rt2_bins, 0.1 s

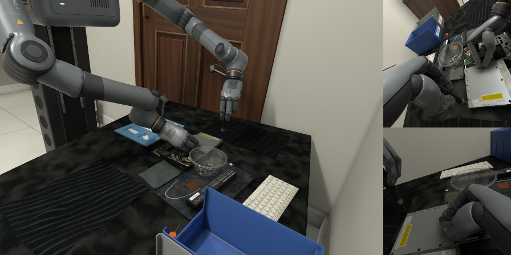R 473 162 533, 25 74 -63, 95 -32 1, 0, tips 17 38 122, 24 50 125, 6 44 71, -13 40 63. L 529 273 627, 3 1 -100, -43 90 -1, 8, tips 16 -34 123, 24 -57 124, 6 -59 124, -14 -43 56. Base. Camera 883 -468 960, -50 74 -44, 81 59 7

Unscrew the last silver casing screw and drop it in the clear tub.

0 128 128 128 128 128 128 255 128 128 128 128 128 128 128 128 128 128 128 128 128 129 127 127 128 88 255 128 128 128 128 128 128 128 128 128 128 128 128 128 128 128
